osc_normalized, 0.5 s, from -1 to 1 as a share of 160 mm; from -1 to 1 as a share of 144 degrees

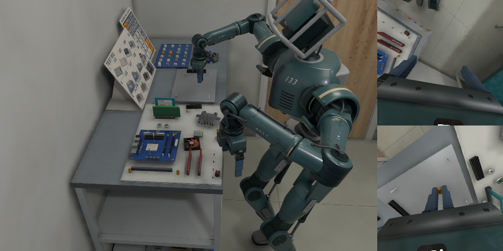R 297 -509 948, 0 0 -100, 57 82 0, 12. L 413 263 1114, 0 0 -100, 0 100 0, 110. Base. Camera 724 1053 1916, -17 -77 -62, -97 25 -4

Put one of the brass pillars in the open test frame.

[-0.476, -0.651, -0.012, -0.003, -0.001, -0.103, 1.00, 0.000, 0.000, 0.000, 0.000, 0.000, 0.000, -1.00, 0.000, 0.000, 0.000]
